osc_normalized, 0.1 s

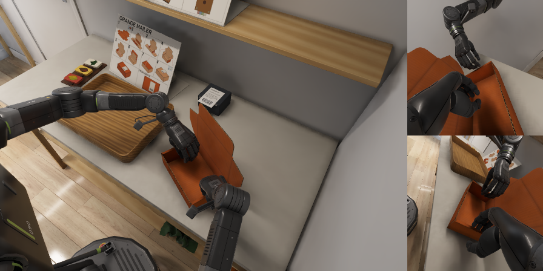R 503 -144 98, 1 0 -100, 25 97 0, 36, tips 15 21 124, 21 73 125, 4 73 125, -12 73 121, -27 75 109. L 526 36 108, 3 -21 -98, -11 97 -21, 10, tips 16 -38 122, 21 -61 124, 4 -63 124, -13 -65 121, -27 -67 109. Base. Camera 267 -421 894, 38 49 -78, 80 -60 1

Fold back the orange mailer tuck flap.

[0.000, 0.002, -0.004, 0.000, 0.000, 0.000, 0.24, 0.000, 0.000, 0.000, 0.000, 0.000, 0.000, 0.000, 0.000, 0.000, 0.000, 0.000, 0.000, 0.000, 0.000, 0.000, 0.000, 0.000, 0.000, 0.000, 0.000, 0.000, 0.56, 0.000, 0.000, 0.000, 0.000, 0.000, 0.000, 0.000, 0.000, 0.000, 0.000, 0.000, 0.000, 0.000, 0.000, 0.000, 0.000, 0.000, 0.000]
